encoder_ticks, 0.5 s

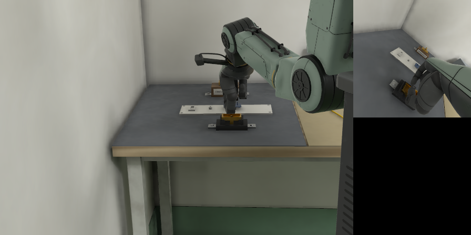R joints -1 3 98 -14 -67 23, 604 -20 861, 0 0 -100, 94 -35 0, 2, tips 22 40 129, 25 69 131, 8 53 78, -14 50 70. Torso joints 748. Camera -588 501 1300, 90 -28 -33, -31 -95 -5
2039,2084,3168,1892,1287,2308,2,22,40,129,25,69,131,8,53,78,-14,50,70,748

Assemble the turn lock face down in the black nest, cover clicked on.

2048,2071,3177,1911,1297,2306,0,23,45,127,25,65,129,8,54,78,-14,50,70,748
